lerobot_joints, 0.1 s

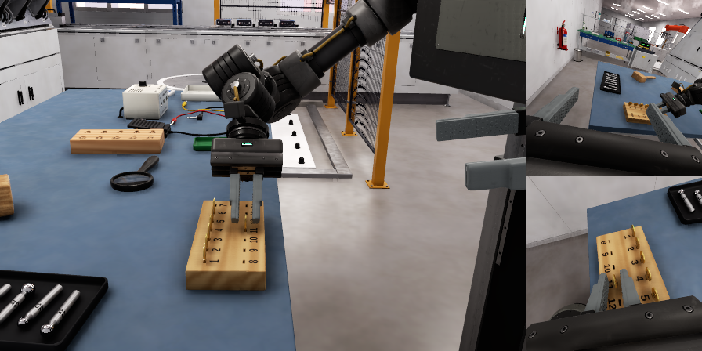R joints 44 21 -47 100 -65 -27 -117, 539 0 56, 27 69 -67, 93 -36 0, 20. L joints -17 52 23 144 -36 -18 -105, 450 313 239, 86 -49 -17, -49 -87 4, 110. Torso joints 764. Camera 770 628 361, -36 -87 -34, -93 37 2
{"right_j1.pos": 44.5, "right_j2.pos": 21.1, "right_j3.pos": -47.0, "right_j4.pos": 100.1, "right_j5.pos": -64.6, "right_j6.pos": -26.7, "right_j7.pos": -117.2, "right_grip.pos": 18, "left_j1.pos": -16.8, "left_j2.pos": 51.8, "left_j3.pos": 22.9, "left_j4.pos": 143.8, "left_j5.pos": -35.8, "left_j6.pos": -18.2, "left_j7.pos": -104.6, "left_grip.pos": 100, "t1.pos": 764.4}

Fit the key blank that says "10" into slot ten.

{"right_j1.pos": 47.4, "right_j2.pos": 20.0, "right_j3.pos": -46.9, "right_j4.pos": 99.7, "right_j5.pos": -66.8, "right_j6.pos": -26.4, "right_j7.pos": -114.2, "right_grip.pos": 18, "left_j1.pos": -16.8, "left_j2.pos": 51.7, "left_j3.pos": 22.9, "left_j4.pos": 143.7, "left_j5.pos": -35.8, "left_j6.pos": -18.1, "left_j7.pos": -104.6, "left_grip.pos": 100, "t1.pos": 764.4}
